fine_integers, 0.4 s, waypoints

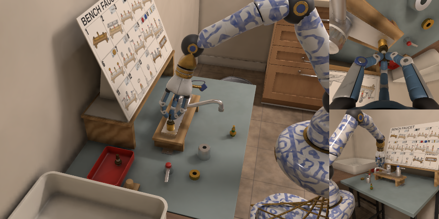R 608 50 141, 25 25 -94, 0 97 26, 8, tips 0 -10 147, 10 5 148, -13 7 147. Base. Camera 463 954 871, 14 -78 -61, -99 -17 -2
60840,5019,14112,521,28673,3713,777,0,-1004,14737,962,543,14766,-1270,712,14720,0,0,0

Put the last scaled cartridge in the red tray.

60862,5115,15632,888,28604,3660,0,0,90,14040,-589,-353,13767,145,-3,13792,15,9,-1
